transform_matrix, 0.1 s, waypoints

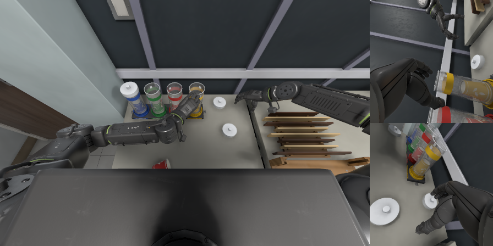R 478 -304 122, 0 0 -100, 62 78 0, 75, tips 13 -5 104, 18 83 105, 3 83 105, -11 83 102, -23 83 88. L 449 -27 185, 76 -3 -65, -40 77 -50, 63, tips 12 -2 104, 17 -77 105, 3 -77 105, -10 -77 102, -23 -78 91. Base. Head 0 63. Camera 117 -2 648, 45 0 -89, 0 -100 0
right matrix: -0.781 0.624 0.002 0.478 0.624 0.781 -0.001 -0.304 -0.002 0.001 -1.000 0.122; gripper: 0.075; thumb: 0.013 -0.005 0.104; index: 0.018 0.083 0.105; middle: 0.003 0.083 0.105; ring: -0.011 0.083 0.102; little: -0.023 0.083 0.088
left matrix: -0.515 -0.397 0.760 0.449 -0.635 0.772 -0.028 -0.027 -0.576 -0.497 -0.649 0.185; gripper: 0.063; thumb: 0.012 -0.002 0.104; index: 0.017 -0.077 0.105; middle: 0.003 -0.077 0.105; ring: -0.010 -0.077 0.102; little: -0.023 -0.078 0.091
base: 0.000 0.000 0.000
head: -0.001 1.100

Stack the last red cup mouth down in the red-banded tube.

right matrix: -0.781 0.625 0.001 0.478 0.625 0.781 -0.002 -0.305 -0.003 -0.001 -1.000 0.122
left matrix: -0.539 -0.438 0.719 0.413 -0.735 0.662 -0.148 -0.012 -0.411 -0.609 -0.679 0.169; gripper: 0.062; thumb: 0.012 -0.001 0.104; index: 0.018 -0.077 0.105; middle: 0.004 -0.077 0.105
head: -0.001 1.098
